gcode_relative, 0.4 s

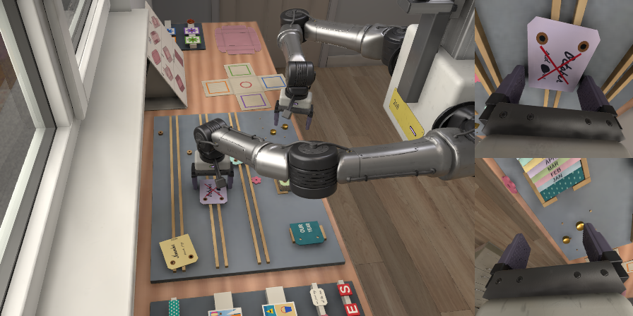R 358 -166 99, 0 0 -100, 97 -25 0, 88. L 617 31 35, 0 0 -100, 100 0 0, 88. Base. Camera 638 891 894, -8 -74 -66, -100 8 3

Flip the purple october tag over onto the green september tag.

T2 G91 G1 X0.0 Y0.0 Z0.0 A0.0 B0.0 C0.0 S67.4
